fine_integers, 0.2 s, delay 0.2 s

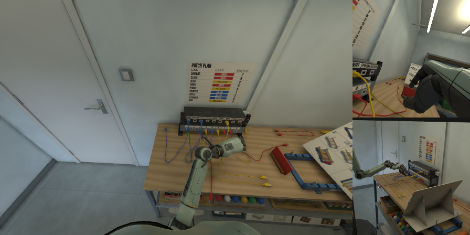R 172 -631 169, -13 -73 -67, -54 -51 67, 17, tips 19 31 149, 20 81 150, 8 52 90, -14 48 79. Base. Head -43 41. Camera 92 -57 782, 55 -51 -66, -68 -74 0
17158,-63058,16862,21912,-7231,1423,1670,1886,3084,14862,2007,8089,15008,774,5238,8986,-1367,4828,7948,0,0,0,-7439,7221

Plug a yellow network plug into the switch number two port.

13933,-63479,15246,20359,-10749,1801,1701,1898,3059,14866,1977,8130,15006,766,5233,9000,-1369,4821,7891,-3,0,0,-7424,7222
